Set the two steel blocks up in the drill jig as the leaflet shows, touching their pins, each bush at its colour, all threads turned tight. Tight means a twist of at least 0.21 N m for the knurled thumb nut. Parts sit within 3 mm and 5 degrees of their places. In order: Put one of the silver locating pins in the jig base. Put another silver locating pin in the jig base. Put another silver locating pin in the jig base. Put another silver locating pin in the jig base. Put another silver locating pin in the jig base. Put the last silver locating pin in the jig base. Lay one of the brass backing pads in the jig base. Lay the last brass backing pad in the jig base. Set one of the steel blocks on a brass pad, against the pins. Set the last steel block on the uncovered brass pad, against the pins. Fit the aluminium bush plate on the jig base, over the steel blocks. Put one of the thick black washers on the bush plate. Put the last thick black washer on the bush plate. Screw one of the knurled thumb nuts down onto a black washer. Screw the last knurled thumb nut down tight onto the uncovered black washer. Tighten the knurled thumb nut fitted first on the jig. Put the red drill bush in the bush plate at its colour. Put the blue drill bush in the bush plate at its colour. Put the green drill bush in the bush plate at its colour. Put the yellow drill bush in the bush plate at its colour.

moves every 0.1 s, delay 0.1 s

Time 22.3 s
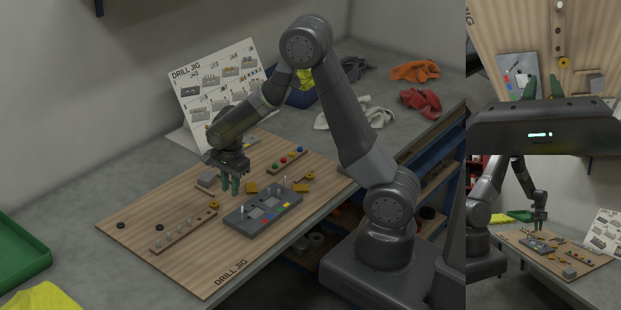C533 R495766605500600501425500566026e540634570

R458500474
R458502474
R462506477
R469511481
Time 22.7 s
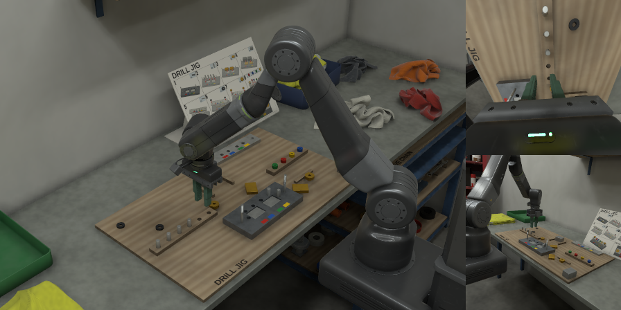C533 R474768593501600501425500566026e529641563

R480512487
R491511494
R498507498
R500503500
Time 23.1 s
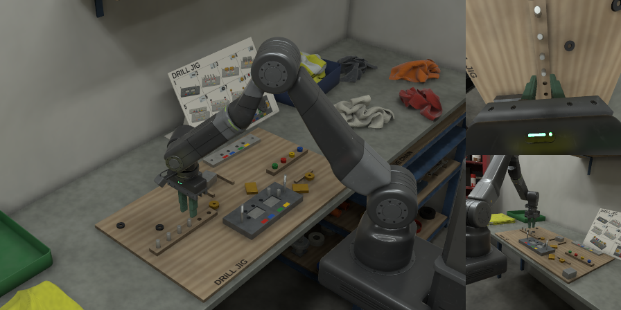C533 R468773589500600500425500566026e523645561

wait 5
R502499500
hold
R502499501
hold
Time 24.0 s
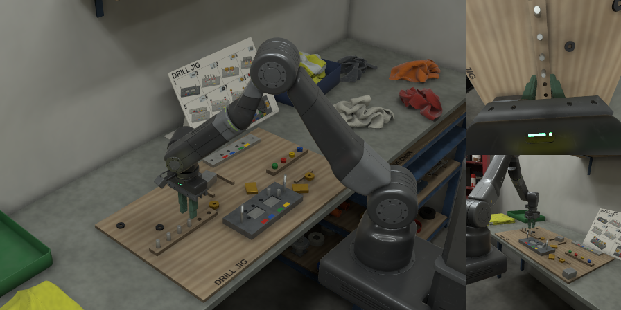C533 R468773589500600500425500566026e523645562

hold
R501506500
R501514500
R502517501
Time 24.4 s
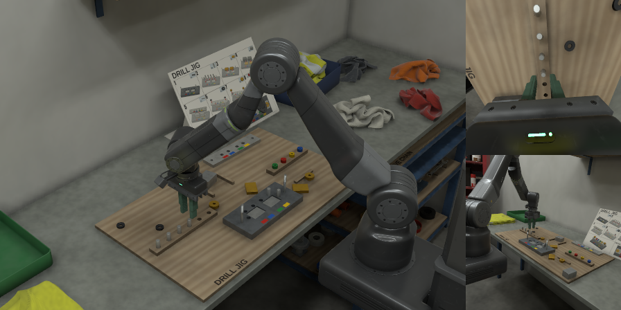C533 R468774590500600500425500566026e523646562

R502515501
R502512500
R501508500
hold
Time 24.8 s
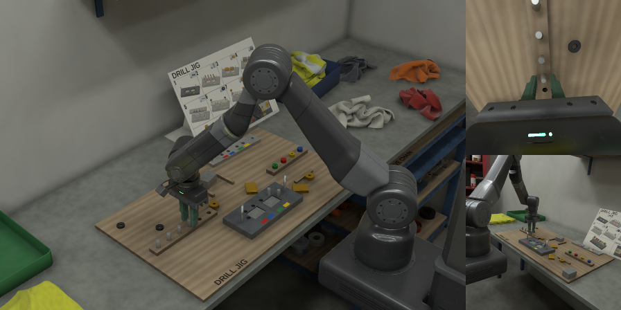C533 R468781590500600500425500566026e519650563

R501500500
R501499500499500500474
hold
R501499500500500500500
